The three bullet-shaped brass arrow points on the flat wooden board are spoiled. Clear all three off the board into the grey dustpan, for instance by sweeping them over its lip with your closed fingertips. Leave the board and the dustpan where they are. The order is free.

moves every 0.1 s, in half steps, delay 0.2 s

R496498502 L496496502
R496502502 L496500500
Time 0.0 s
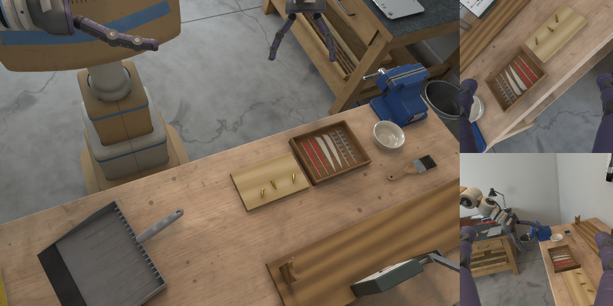C563 R473585351596507528526520406126t500426646i500574647e372614306 L558646393508573432408532523126t500575646i500426647e531572488

R496512502e498512500 L498510500e502510496
R496524500e498524498 L498526500e502522496
R496538500e498536498 L498538502e500534496
R496548500e496548498 L496548502e504542496
R496550500e496550500 L496548502e506542496
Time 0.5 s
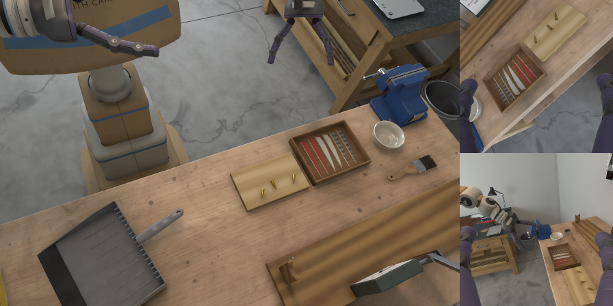C563 R473589351596507528526520406126t500426646i500574647e372616306 L558650392508573432408532523126t500575646i500426647e531574488

R496546502e498546500 L496544500e506540496
R498538502e500540498 L498538500e502536496
R498538502e502540498 L496540502e500540496
R496536500e502540498 L496536502e500540498
R496538500e500540498 L496536500e502538498
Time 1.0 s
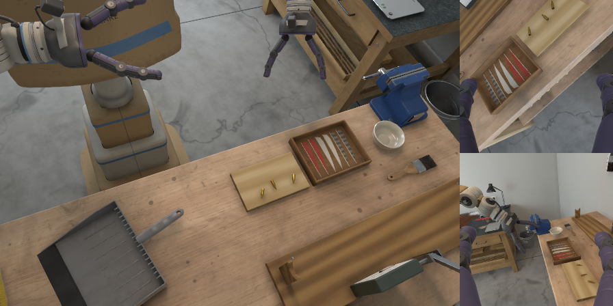C563 R473602351596507528526520406126t500426646i500574647e371628305 L558663393508573432408532523126t500575646i500426647e532585487

R496538500e500538498 L498536500e502536496
R496538502e500540498 L498538502e500538496
R496536502e502538498 L498536502e500538496
R496536502e502538498 L498536502e500536496
R496534502e502536498 L496534502e498536496
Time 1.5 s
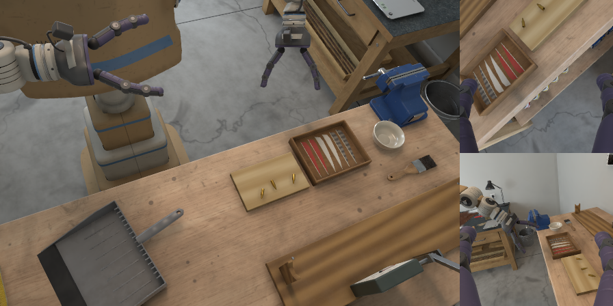C563 R473613351596507528526520406126t500426646i500574647e371639305 L558674393508573432408532523126t500575646i500426647e532595486

R496526502e502526496 L496524500e494530496
R496514502 L498512500e496518496
hold
hold
hold
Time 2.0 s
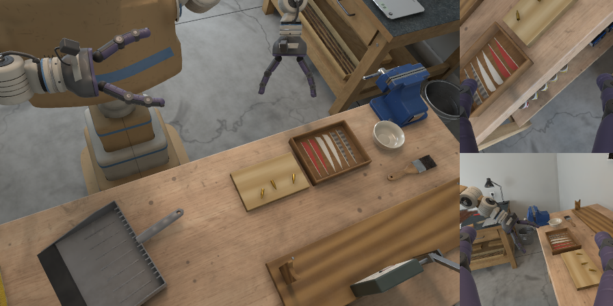C563 R473620351596507528526520406126t500426646i500574647e371646304 L558681392508573432408532523126t500575646i500426647e530603486

hold
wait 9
Lt500499500i500501500
L499498488t500488500i500512500
L502500474502502500500
L507504459504504502500t500489500i500511500
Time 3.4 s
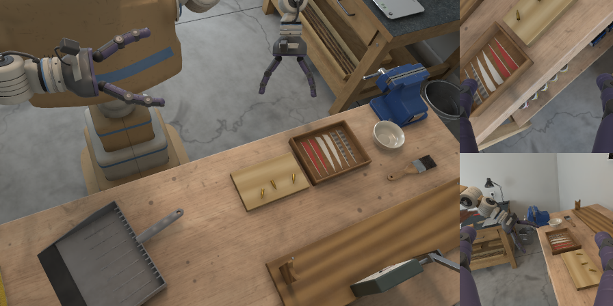C563 R473620351596507528526520406126t500426646i500574647e371646304 L558681393508573432408532523126t500574646i500426647e530603486

L511504449506508504500t500493500i500510500
L510504439508510503500t500494500i500511500
L511504433510510503500t500495500i500511500
L513506431512512503500t500494500i500511500
L511506431510512505500t500493500i500511497
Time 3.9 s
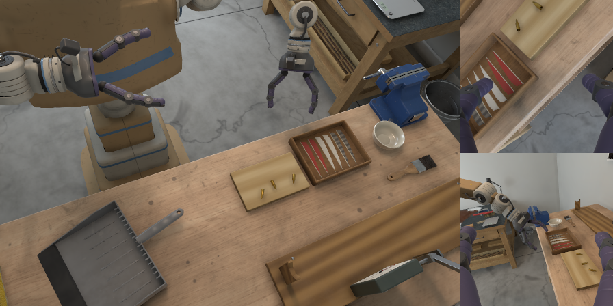C563 R473620351596507528526520406126t500426646i500574647e371646304 L561683379502577436409528531096t500558646i500445647e543605476

L510504437508510505500t500493500i500511493
L509500449508508503500t500492500i500512488e542540439
L511500453508508501500t500492498i500511486e528506434
L510502447508510503500t500492495i500504493e517470421
L508504439508512503500t500492492i500504495e506446405
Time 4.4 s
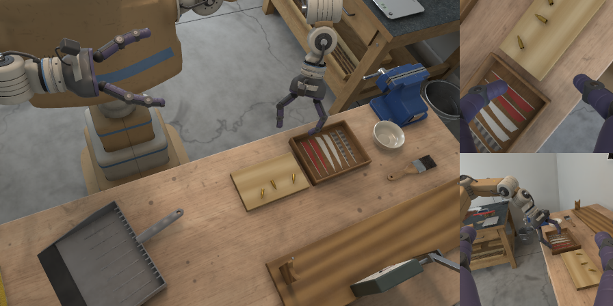C563 R473620351596507528526520405126t500426646i500574647e371646304 L564685364493582444411520541071t500549646i500461641e559617458

L506512435508512503500t500491489
L505518433508512503500t500490490i500501500
L504524440508512505500t500490498i500508497
L503528452508512503500t500502501i500500499
L500532464506510504500t500501497
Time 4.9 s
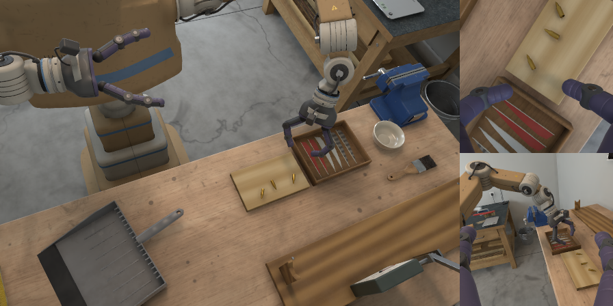C563 R473620351596507528526520405126t500426646i500574647e371646304 L567689347484587454415512552048t500533634i500469632e560607433

L496534474504508502500t500501494
L495528484t500496498i500508497
L495524492500502500500t500503503i500499500
L496514496t500500499
hold
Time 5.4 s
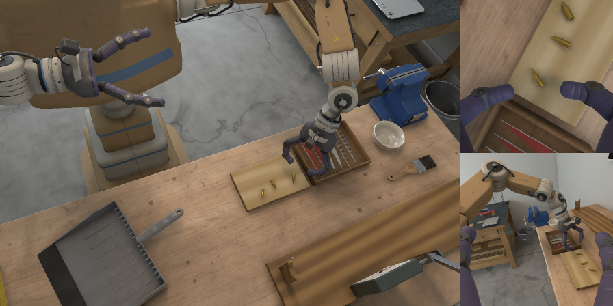C563 R473620351596507528526520406126t500426646i500574647e371646304 L567699339479589460419507558042t500531632i500473629e559610417

hold
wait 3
L496494502
hold
L496494502
hold
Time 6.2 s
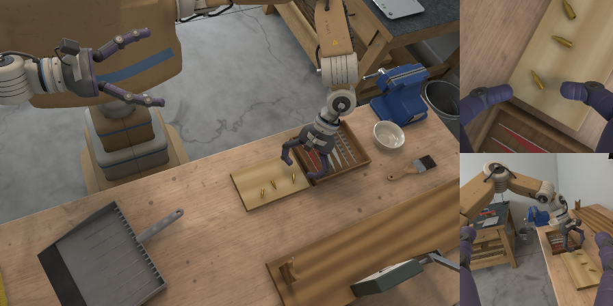C563 R473620351596507528526520406126t500426646i500574647e371646304 L567700339478589459419507558046t500532630i500469630e560611416

hold
hold
L498516498t500497500i500505500
L498536494
L497546492t500495500
L495542492500498500500t500494500i500505500
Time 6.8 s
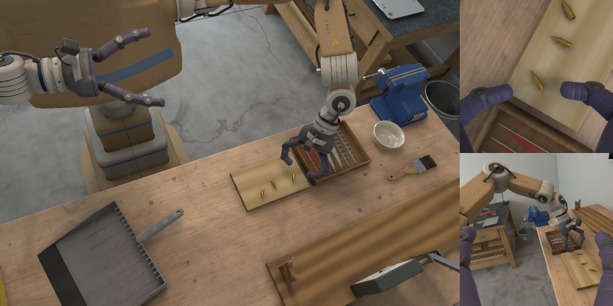C563 R473620351596507528526520406126t500426646i500574647e371646304 L567701339479589459419507558045t500531630i500469630e560611415

L496530494i500505500
L496518498
L496506500t500498500i500505500
Li500505500
Lt500504501
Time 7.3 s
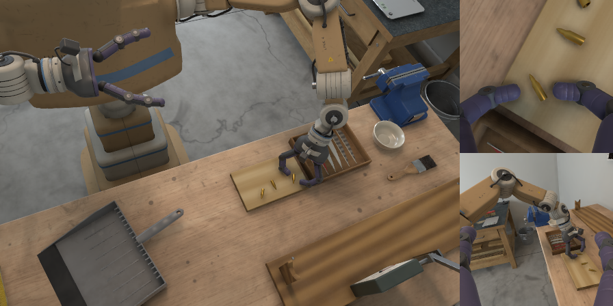C563 R473620351596507528526520406126t500426646i500574647e371646304 L566711337478589460418506558031t500524629i500476630e560617411

Li500505500
L498502500i500504501
Li500504500
Li500505500
Li500505500
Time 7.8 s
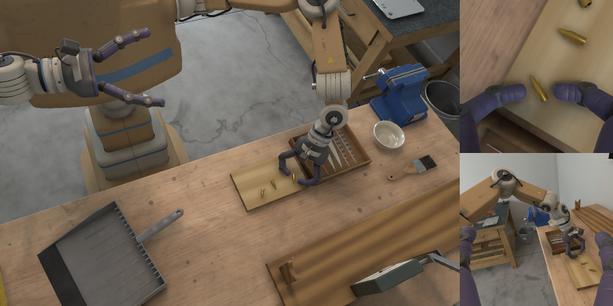C563 R473620351596507528526520406126t500426646i500574647e371646304 L566711337478589459418506557026t500525628i500483630e560617411

Li500505500
Li500505500
Li500505500
Li500505500
Li500505500
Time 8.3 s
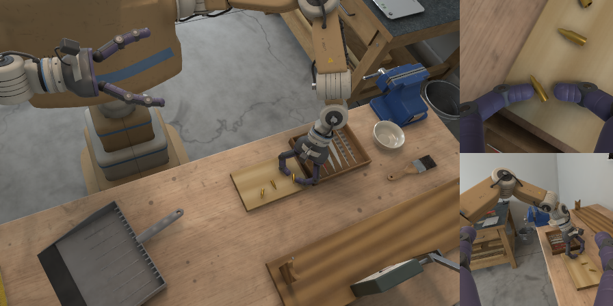C563 R473620351596507528526520406126t500426646i500574647e371646304 L566711337479589459418507557018t500525628i500490630e560617411

Lt500495502i500502499
Lt500493501i500504498
Lt500493501
Lt500495500i500504498
Lt500496501
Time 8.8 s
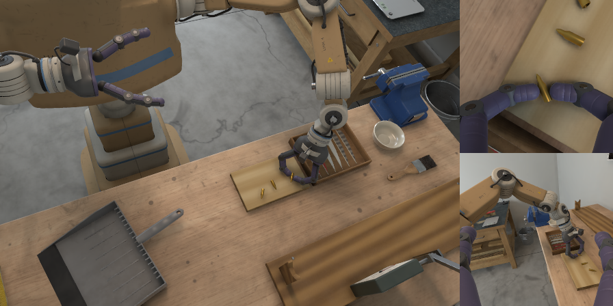C563 R473620351596507528526520406126t500426646i500574647e371646304 L566711337478589460418506558008t500520628i500496629e560617411

Li500504499
hold
L498500502t500497500i500505498
L498490502
L498478502
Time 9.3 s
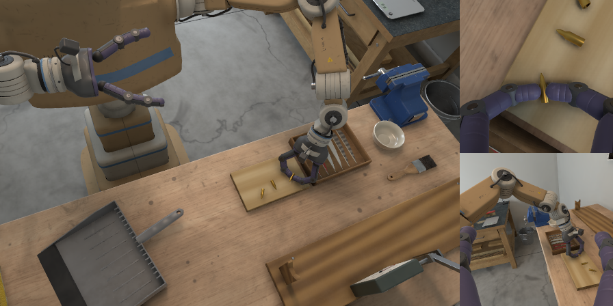C563 R473620351596507528526520406126t500426646i500574647e371646304 L566711337479589459418507557004t500517629i500497630e560617411

L496462502498500498500i500504498
L494448504494498498500t500499500i500502499
L495442510484496497500
L495442518474494494500
L494450528470494494500t500497499i500504499
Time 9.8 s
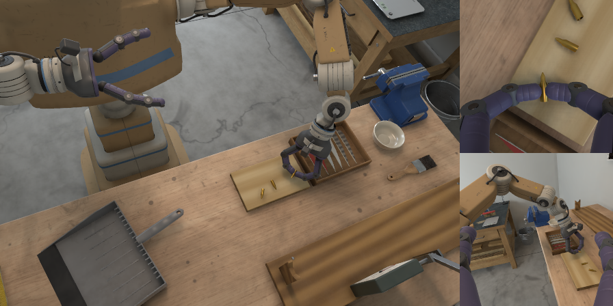C563 R473620351596507528526520406126t500426646i500574647e371646304 L566704337480588458418508557003t500517630i500497630e560614415

L491456539470494494500
L489468551470492494500
L484482553470492494500
L473488546470496496500e487672609
L473490544474498496500t500497498e464692587
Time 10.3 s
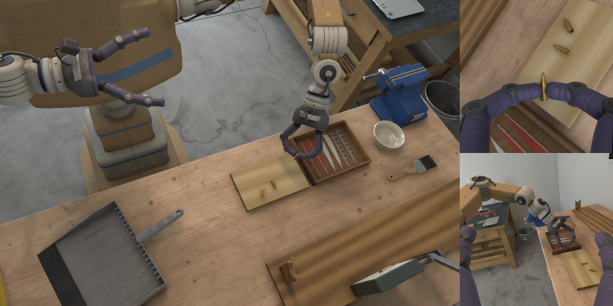C563 R473620351596507528526520406126t500426646i500574647e371646304 L565692346488573433415528545003t500517630i500497631e563620443

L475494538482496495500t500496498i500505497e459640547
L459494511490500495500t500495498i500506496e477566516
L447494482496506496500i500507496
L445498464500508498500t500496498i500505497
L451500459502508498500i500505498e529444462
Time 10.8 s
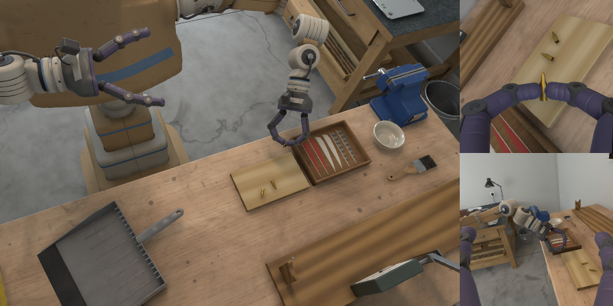C563 R473620351596507528526520406126t500426646i500574647e371646304 L558690353492560420416539538003t500516630i500497631e557657461

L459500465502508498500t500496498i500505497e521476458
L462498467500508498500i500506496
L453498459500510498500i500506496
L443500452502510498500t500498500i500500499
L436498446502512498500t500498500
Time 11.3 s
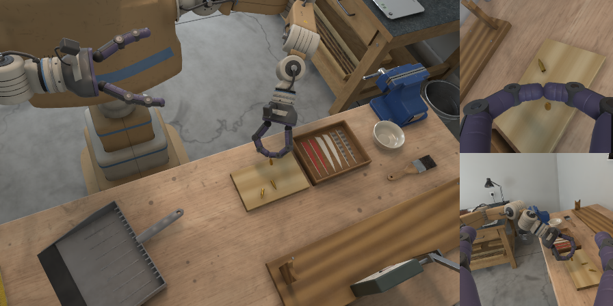C563 R473620351596507528526520406126t500426646i500574647e371646304 L545691343488560421420541544000t500514629i500500630e562651452

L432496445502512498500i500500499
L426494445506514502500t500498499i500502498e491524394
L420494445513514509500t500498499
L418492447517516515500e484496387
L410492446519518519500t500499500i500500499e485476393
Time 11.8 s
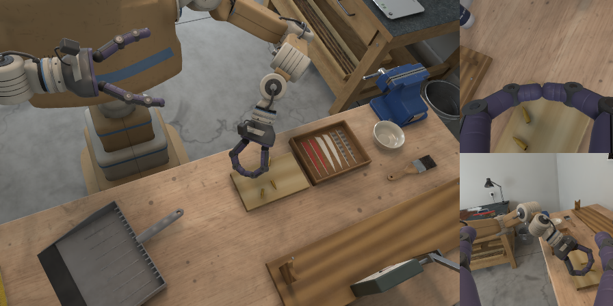C563 R473620351596507528526520405126t500426646i500574647e371646304 L526691327478563426426539555000t500513629i500499629e560665428

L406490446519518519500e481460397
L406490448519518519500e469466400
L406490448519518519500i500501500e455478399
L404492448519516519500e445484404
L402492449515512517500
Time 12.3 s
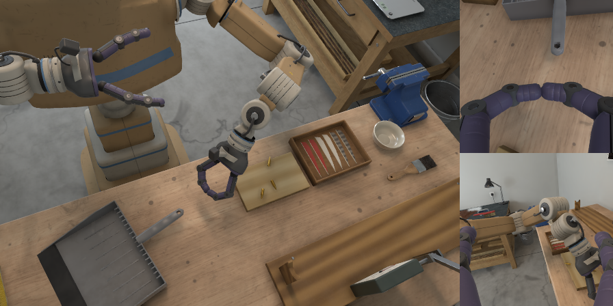C563 R473620351596507528526520406126t500426646i500574647e371646304 L504690314458569441431518570000t500512629i500498629e555659400

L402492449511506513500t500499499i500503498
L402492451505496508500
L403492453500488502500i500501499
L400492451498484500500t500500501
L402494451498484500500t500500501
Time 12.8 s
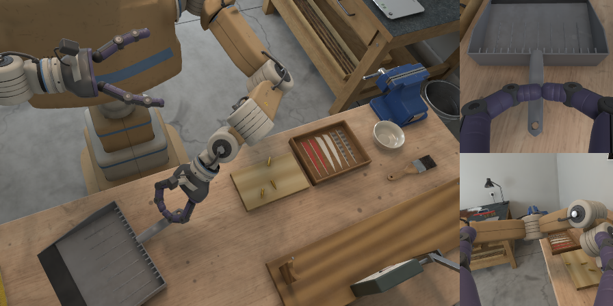C563 R472620351596507528526520406126t500426646i500574647e372646304 L479689301445570454436500577000t500512629i500498629e539656378

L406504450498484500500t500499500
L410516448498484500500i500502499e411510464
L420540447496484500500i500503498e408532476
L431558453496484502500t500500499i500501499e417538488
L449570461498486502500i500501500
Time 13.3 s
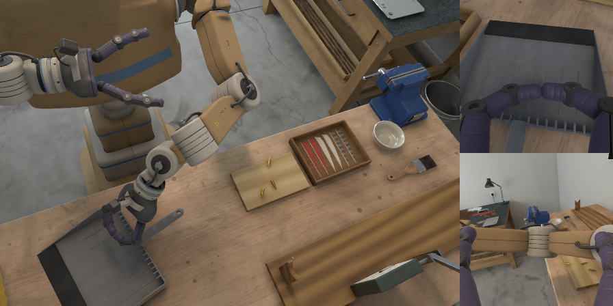C563 R472620351596507528526520406126t500426646i500574647e372646304 L451691285452569447426500567000t500512629i500498629e517655366

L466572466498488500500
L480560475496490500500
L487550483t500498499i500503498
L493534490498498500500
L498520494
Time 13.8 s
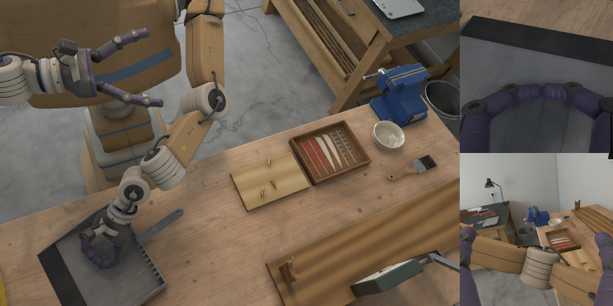C563 R472620351596507528526520406126t500426646i500574647e371646304 L439709276457569442420500560000t500513629i500498630e500662364

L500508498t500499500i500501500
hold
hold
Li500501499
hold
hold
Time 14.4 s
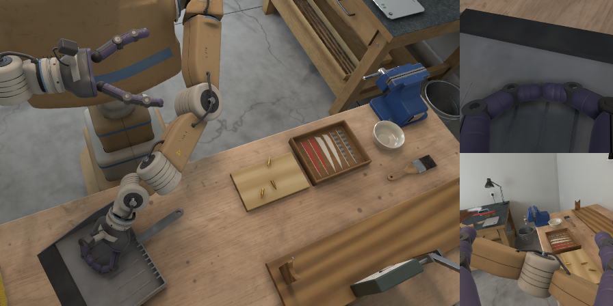C563 R472620351596507528526520406126t500426646i500574647e372646304 L438713274457569441419500559000t500512629i500498629e496663364

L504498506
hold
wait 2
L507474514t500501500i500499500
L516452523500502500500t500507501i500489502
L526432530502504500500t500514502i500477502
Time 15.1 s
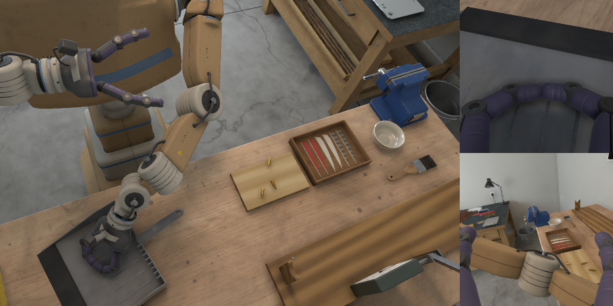C563 R472620351596507528526520406126t500426646i500574647e371646304 L439713274457569441419500559000t500512629i500498629e496663364

L535422538502506498500t500516501i500474501e548474497
L545420547504510496500
L558426554506514496500
L570444559506516496500
L578464561506514496500
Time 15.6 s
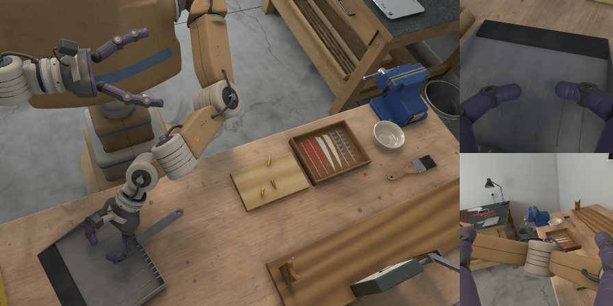C563 R472620351596507528526520406126t500426646i500574647e371646304 L445699281456569443421501562033t500527631i500477631e509660365

L584482560506514498500e576484527
L590494562508516495500e587474536
L590502562508516495500e589464542
L591502564508516495500e588460550
L590502562506516496500e580456553
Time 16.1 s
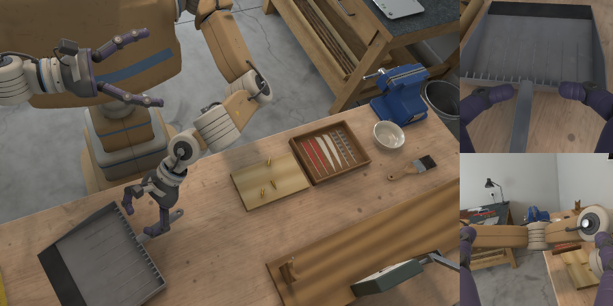C563 R472620351596507528526520406126t500426646i500574647e371646304 L467689297452574452431502572043t500530630i500471631e528656371

L590502562506514496500e574454559
L588502562506506496500e564464562
L588502562508496493500e555476564
L586502560507492491500e546474563
L586502560505490492500e543478565
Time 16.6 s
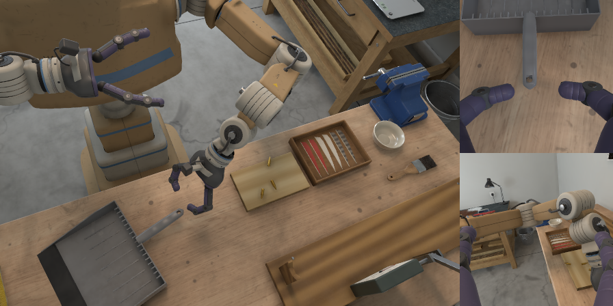C563 R472620351596507528526520406126t500426646i500574647e371646304 L489690311450577460439501579043t500530630i500470631e549646386

L584502560505488492500e537484568
L584502560505488492500e531490568
L584502560505488492500e527480568
L586502560505488492500e523478571
L584502560505490492500e518482563
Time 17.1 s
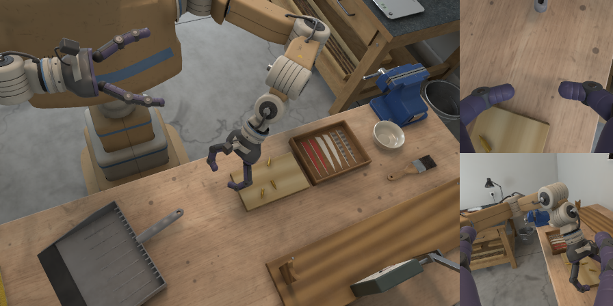C563 R473620351596507528526520406126t500426646i500574647e371646304 L512692327460582460432502573043t500530630i500470631e561641405

L582504559505490490500
L582504559505488490500
L578510555505490492500
L567524546504492494500
L550534531502494496500
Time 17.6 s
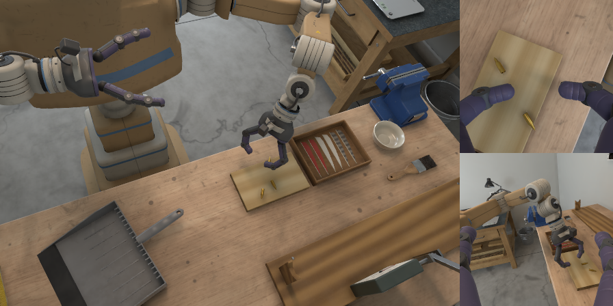C563 R473620351596507528526520406126t500426646i500574647e371646304 L538693344472587460424505565043t500530630i500470631e566638424

L527540514
L508536501
L500522498
hold
hold
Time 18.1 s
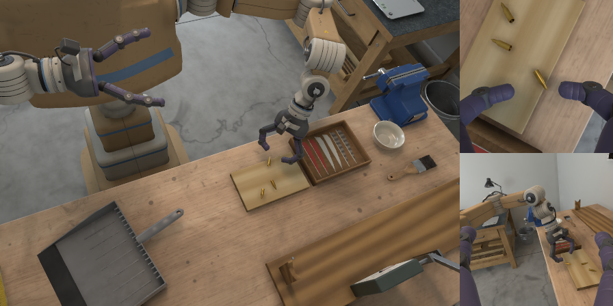C563 R473620351596507528526520406126t500426646i500574647e371646304 L551702350476589460422506562043t500530630i500470631e566640432

L496496502
L496498502t500492500i500505500
L492508499
L489518493i500505500
L487522493500500498500i500505500
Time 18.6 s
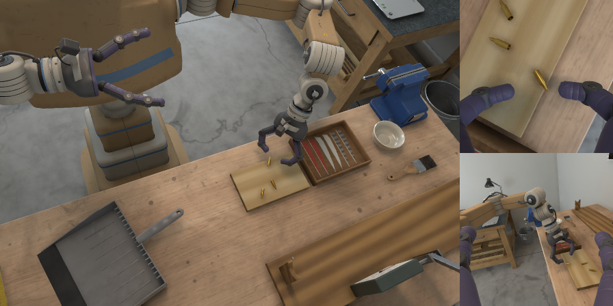C563 R473620351596507528526520406126t500426646i500574647e371646304 L551704350476589460422507562043t500530630i500471631e566640432

L490520495i500505500
L492514497t500499500i500505500
L496510498t500498500i500505500
Lt500497500i500505500
Lt500497500i500505500
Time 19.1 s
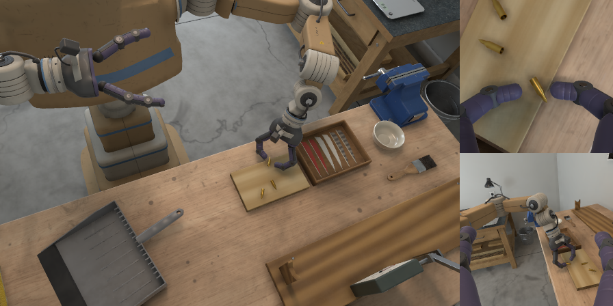C563 R473620351596507528526520406126t500426646i500574647e371646304 L549709348477589460422507562027t500522630i500479631e566643430

Lt500496500i500505500
Li500505500
Lt500502500i500505500
Lt500503499i500505500
Li500505500
